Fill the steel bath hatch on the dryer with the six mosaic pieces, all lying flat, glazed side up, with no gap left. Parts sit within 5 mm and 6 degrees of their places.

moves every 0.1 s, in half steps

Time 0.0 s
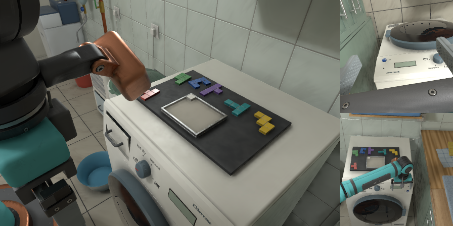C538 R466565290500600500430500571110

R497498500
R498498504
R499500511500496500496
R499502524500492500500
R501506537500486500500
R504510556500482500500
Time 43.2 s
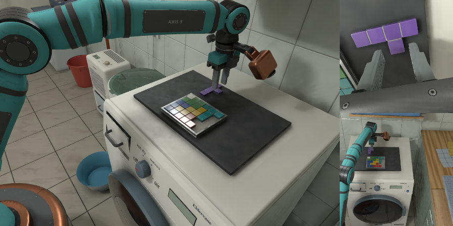C538 R545609427500600500577500564037

R498520497
R498526497
R496524498
R497514500
R497506500
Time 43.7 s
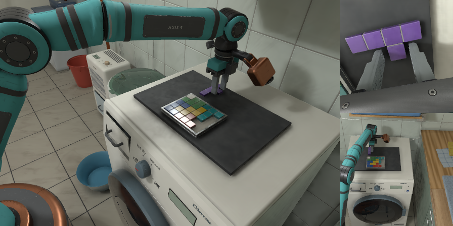C538 R545615427500600500577500564037

hold
R497498500500500500476
hold
hold
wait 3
R498482501
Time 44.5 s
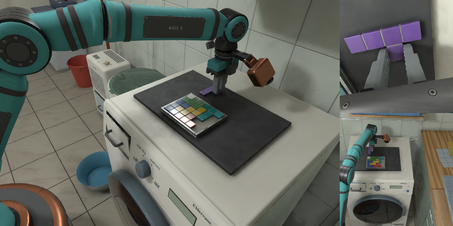C538 R545615427500600500577500564023

R497466500
R495452497500492500500
R493448491500482500500
R489456483500464500500
R484468474500446500500
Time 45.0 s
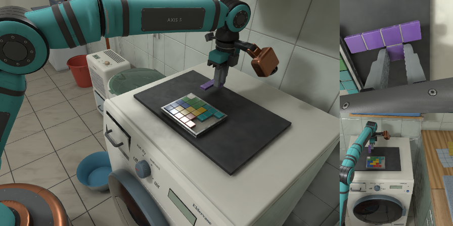C538 R544606425500600500569500572023

R477482462500424500500
R471490454502408499500
R468496447502394499500
R466496445502388499500
R467496442500384500500
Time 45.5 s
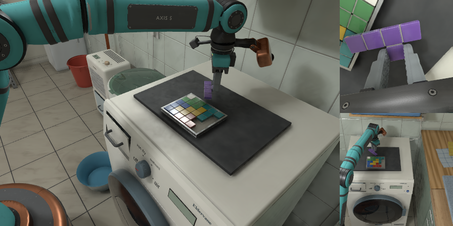C538 R538604415500600500502500600023

R466496445500384500500
R467496442500382500500
R467498442500382500500
R465496443500382500500
R465498443500384500500
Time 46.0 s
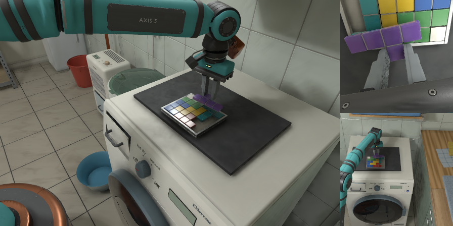C538 R531605402500600500419500559023

R467498442498384501500
R467502442498384501500
R468504447498386501500
R469504448500394500500
R472504456500408500500
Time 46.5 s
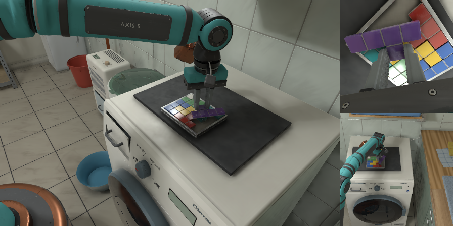C538 R524606389501600500404501472023

R479506463498426501500
R484508474498448501500
R489510486498468501500
R492506493500484500500
hold
